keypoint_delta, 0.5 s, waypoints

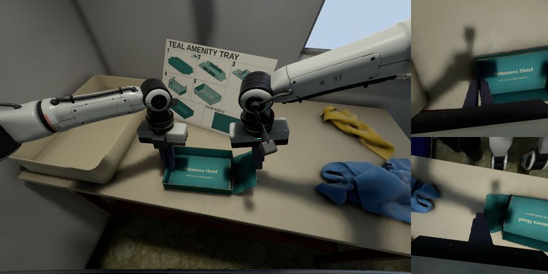R 160 439 257, 25 97 -3, -96 25 10, 0. L -120 492 286, -2 99 -14, 100 0 -9, 7. Base. Head 0 50. Camera 519, 0 77 64, 100 0 0

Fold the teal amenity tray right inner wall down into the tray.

R491488501490507501433505506 L501500499506500499497500500 B500500500
